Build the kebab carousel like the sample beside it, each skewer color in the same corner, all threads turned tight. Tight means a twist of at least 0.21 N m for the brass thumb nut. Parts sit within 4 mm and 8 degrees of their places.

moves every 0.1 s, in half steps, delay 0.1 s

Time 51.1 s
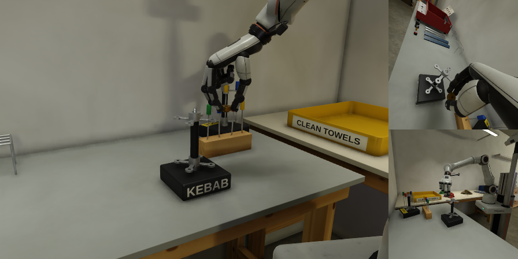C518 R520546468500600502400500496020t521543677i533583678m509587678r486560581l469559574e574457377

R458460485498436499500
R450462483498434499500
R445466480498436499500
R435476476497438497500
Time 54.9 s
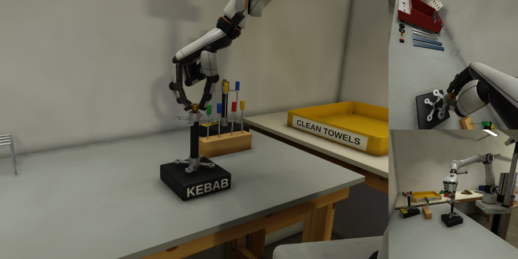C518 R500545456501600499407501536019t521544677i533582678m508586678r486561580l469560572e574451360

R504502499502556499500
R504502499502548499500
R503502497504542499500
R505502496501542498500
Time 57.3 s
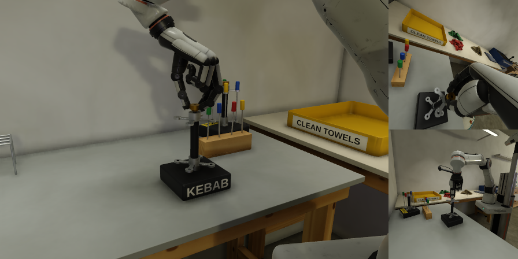C518 R501545457499600501599501486019t521544677i534582678m509587678r486561580l469560572e540472382

hold
hold
Rt501512496i498494498
R503502495t500506498i499497499m500497499
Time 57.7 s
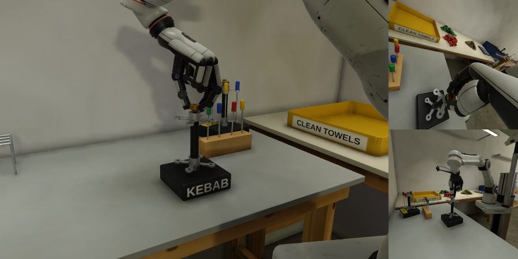C518 R501545457499600501598501483019t522544677i534582678m509587678r486561580l469560572e540473383

R502500493t499500500i501500500m500501500
R506500486t500499500i500501500
R511500478498500499500t500499500i500502500m500502500
R517498487t499500500i499502500m500503500
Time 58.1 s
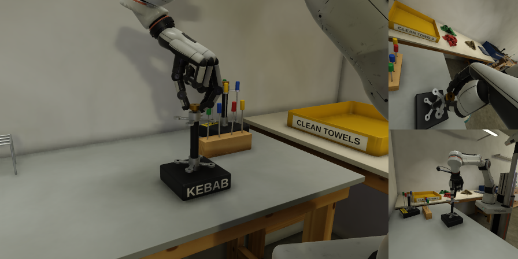C518 R501545455500600500598500483026t523539678i535585678m509588678r486561580l469560572e540472382

R523498502500498500500t498500499i500503499m500504500
R529500521500484500500t498497499i500511500m500508500r500498506l500500503
R530500533499468498500t500496498i500515500m500511500r500498505l501497507
R532498533499460498500t503500498m500508500r500496506l502495506
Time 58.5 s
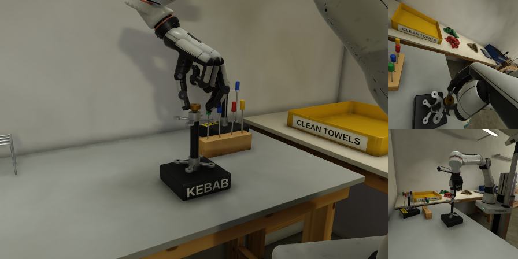C518 R505545458500600500600500495048t518526678i534595678m509596678r486559584l469559576e543469380

R536498525502458499500t504505498i499505500r500498507l501497506
R539496514502460499500t502510498r500499506l500501504
R538496502502460499500t499513498r500501505l500501504
R527498486502458499500t495511499r500500503
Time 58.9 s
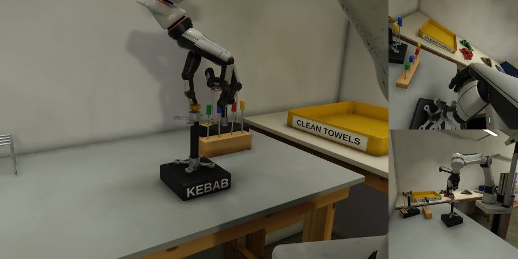C518 R512545463500600500597500524051t529528676i534600678m509600678r486557591l469557582e550462374

R516498475500458500500t491509499r500500502
R498498471500458500500t491502500l501499501
R483500476501458498500t493497501
R471500485501458498500t497496501r500500501
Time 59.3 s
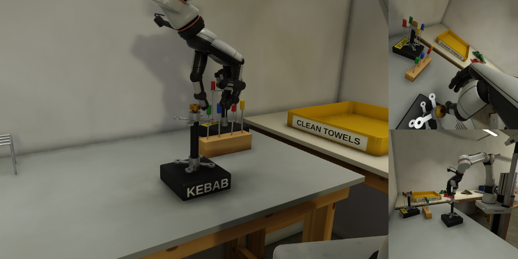C518 R512545458500600500585500553039t519539675i534600678m509600678r486557593l470556584e557456365

R465498493500458500500t499494502
R464496504501458502500t501494501
R467496515501460502500t503496501
R470498525501462502500t505497501
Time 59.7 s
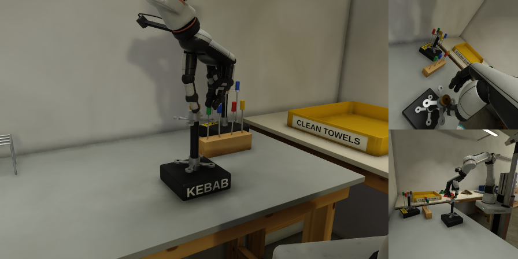C518 R504545458501600499564500577047t515531676i534600678m509600678r486557594l470555584e559454361

R476498532502462501500t506499501
R487498535502462501500t507502500
R498496538502460501500t505505500
R510496535501460502500t503507499
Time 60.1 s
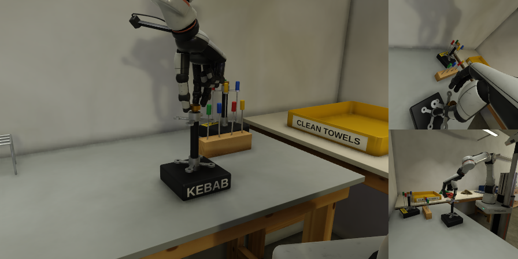C518 R499545466501600500538500592053t524525678i534600678m509600678r486557594l470555584e560454362

R518498528501462502500t500509499
R527498515503460503500t496509498
R531498500502460501500t492507499
R528498482501460502500t489502499
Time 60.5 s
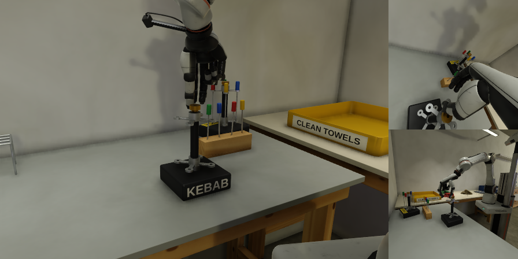C518 R503545470501600500510500600039t528539675i534600678m509600678r486557594l470555584e567451359

R516500469501460502500t490496500
R503502464501460502500t493492501
R494500464500462500500t496489502
R496500476500476500500t500488502
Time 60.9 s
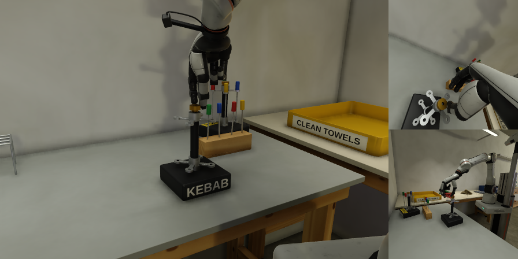C518 R503545464501600500479500598042t515537675i534600678m509600678r486557594l470555584e573449352

Rt503491502
R501498498t504495501
Rt504501500
R501498496501498502500t503504500
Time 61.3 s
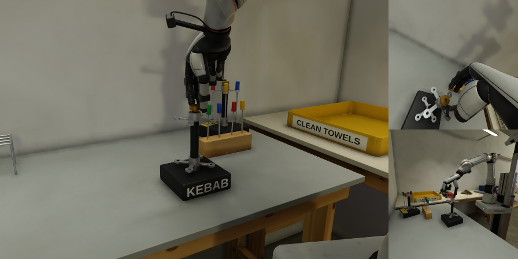C518 R503545462500600500476500597050t519528677i534600678m509600678r486557594l470555584e573449352

R488500487500484500500t502505500
R474498480500468500500
R462498483500460500500t502504499
R460498490499460502500t504505499
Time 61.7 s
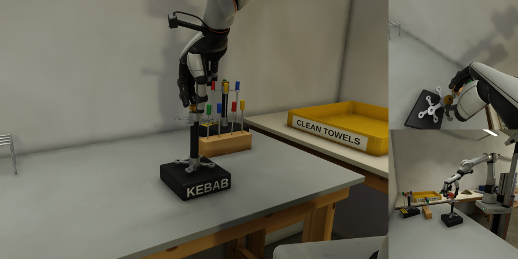C518 R498545459501600501457500590049t519529677i534600678m509600678r486557594l470555584e574449351

R459498503499460502500
R464498512499460502500t503507499
R474498520501460502500t501507499
R486496525501460504500t499507499
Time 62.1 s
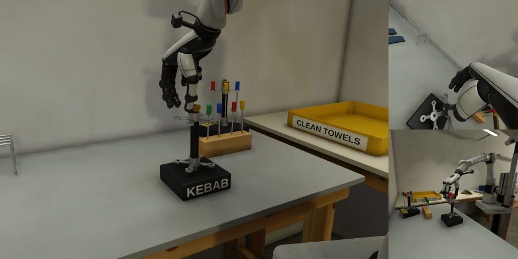C518 R490545461501600500432501573044t525534676i534600678m509600678r486557594l470555584e570451357

R501496527499460504500t497503500
R514498521499460502500t496501500
R525500510501460502500t495497500
R531500493499460502500t496495501
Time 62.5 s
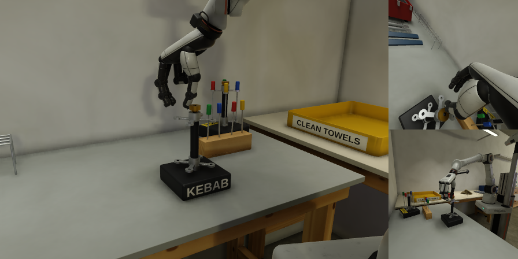C518 R491545465501600501413500550037t523541675i534600678m509600678r486557594l470555584e569453365

R534500480499460502500t496492501
R531502471498460501500t499488502
R522502459498460501500t502486502
R509500452498460501500t505488502
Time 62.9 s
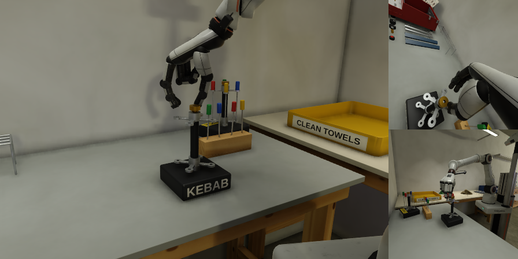C518 R496545460500600501402499521046t515533676i534600678m509600678r486557594l470555584e571453367

R499498451498460499500t508494502
R490500455498460499500t507499501
R482500464496460499500t505503500
R476500471496460499500t502504500
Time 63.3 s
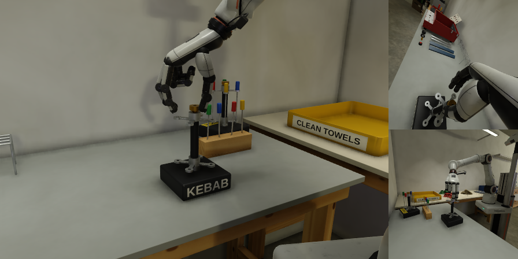C518 R494545451500600501400500490053t523526678i534600678m509600678r486557594l470555584e569454368

R473500485498460499500t501506499
R474500495498460499500t499505499
R481498507498460501500t497506499
R490498517498460501500t494504499
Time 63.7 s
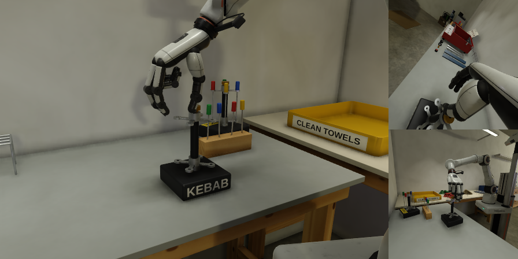C518 R488545449500600501408500461045t528533677i534600678m509600678r486557594l470555584e563459377

R506500523498460501500t493501500
R521502523499458498500t493498500
R536502517499460498500t495495501
R543502507498460499500t497492501
